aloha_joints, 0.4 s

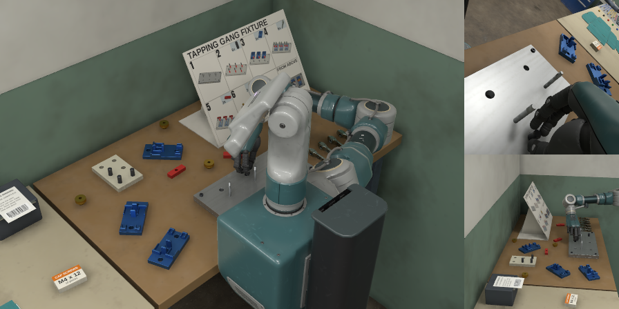R joints 64 70 -67 89 121 -88 -88, 450 -297 43, -4 4 -100, -25 97 5, 10, tips 15 34 125, 24 59 125, 6 59 125, -10 42 59, -21 40 53. Torso joints 599. Base. Camera -507 643 1159, 57 -53 -62, -68 -73 0
[1.113, 1.215, -1.164, 1.556, 2.108, -1.531, -1.532, 0.10, 0.015, 0.034, 0.125, 0.024, 0.059, 0.125, 0.006, 0.059, 0.125, -0.010, 0.042, 0.059, -0.021, 0.040, 0.053, 0.599, 0.000, 0.000, 0.000]

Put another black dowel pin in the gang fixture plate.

[1.186, 1.185, -1.137, 1.562, 2.120, -1.558, -1.415, 0.24, 0.015, 0.028, 0.125, 0.024, 0.066, 0.125, 0.006, 0.065, 0.125, -0.010, 0.039, 0.063, -0.021, 0.039, 0.057, 0.599, 0.000, 0.000, 0.000]
